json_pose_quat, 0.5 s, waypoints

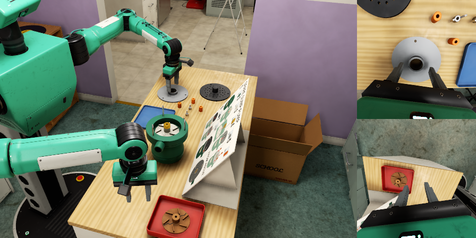R 687 -215 179, 1 0 -100, -86 -50 -1, 42. L 416 515 51, 0 1 -100, -2 -100 -1, 69. Base. Camera 1014 -631 873, -34 70 -63, 90 45 1
{"right": {"position": [0.687, -0.215, 0.179], "rotation": [0.003, -0.867, 0.498, -0.004], "gripper": 0.042}, "left": {"position": [0.416, 0.515, 0.051], "rotation": [0.003, -1.000, 0.010, -0.001], "gripper": 0.069}, "base": [0.000, 0.000, 0.000]}

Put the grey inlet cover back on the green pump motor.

{"left": {"position": [0.415, 0.515, 0.017], "rotation": [0.001, -1.000, 0.010, 0.003]}}
